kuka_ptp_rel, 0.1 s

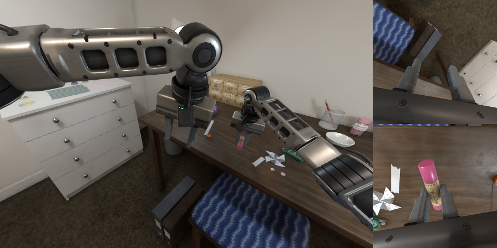R joints 61 27 -39 64 -135 99 -131, 597 -280 81, 16 -3 -99, 52 85 6, 19. L joints 110 6 -91 88 99 -99 59, 425 -17 242, 17 16 -97, 35 91 21, 46. Torso joints 326. Camera 129 -8 470, 84 -8 -53, -9 -100 0

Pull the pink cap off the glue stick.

R: PTP_REL {A1 0.89, A2 -1.37, A3 1.56, A4 -3.15, A5 1.42, A6 1.19, A7 4.69}
R: GRIP(0.4)
L: PTP_REL {A1 -0.04, A2 -1.54, A3 -1.24, A4 0.08, A5 -3.23, A6 0.81, A7 -5.36}
